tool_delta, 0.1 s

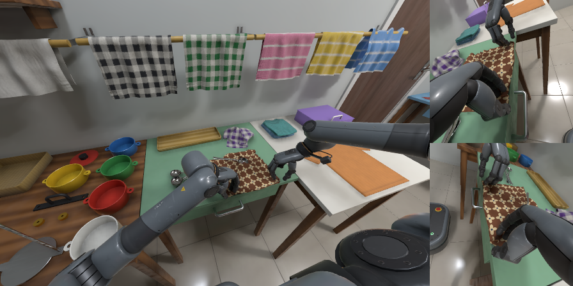R 278 512 386, -2 98 -21, -96 4 28, 25, tips 17 26 124, 25 68 125, 6 67 125, -13 40 67. L 56 509 310, 13 98 -16, -71 -2 -71, 25, tips 16 -26 123, 25 -68 124, 6 -68 125, -13 -40 67. Base. Head -17 40. Camera 1319, 0 64 77, 100 0 0

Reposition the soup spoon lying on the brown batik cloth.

R503498488499498500502t500499500i500500499m500502500r500500500 L503502488501498498502t500502500i500500501m500499500r500500499 B500500500
